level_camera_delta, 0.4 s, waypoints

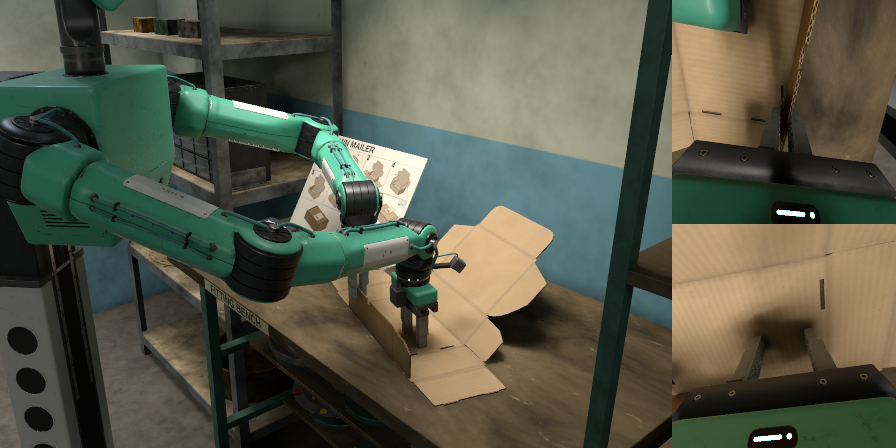R 148 654 1122, 4 100 1, 36 0 -93, 51. L 38 607 1227, 0 100 0, -94 0 -34, 11. Base. Camera 669, -1 35 94, 100 1 0

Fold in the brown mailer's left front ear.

R500513499500500500501 L501491517500500500539 B500500500
